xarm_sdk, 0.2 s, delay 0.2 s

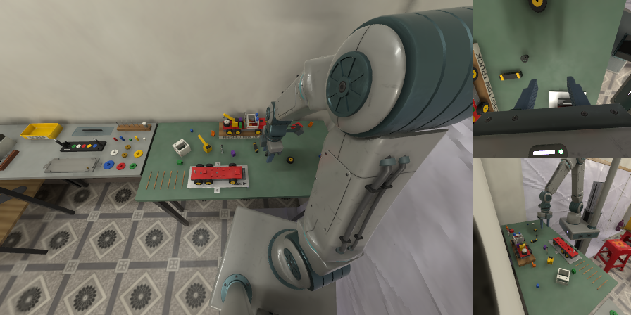R 398 164 107, 0 1 -100, -91 -41 0, 50. Base. Camera -9 186 675, 52 14 -84, 28 -96 1
arm.set_servo_cartesian([398.2, 163.5, 107.3, -179.9, 0.3, -65.8])
arm.set_gripper_position(383)
base.move(0.0, 0.0, 0.0)

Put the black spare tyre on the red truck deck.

arm.set_servo_cartesian([453.5, 73.4, 80.6, -180.0, 0.0, -63.2])
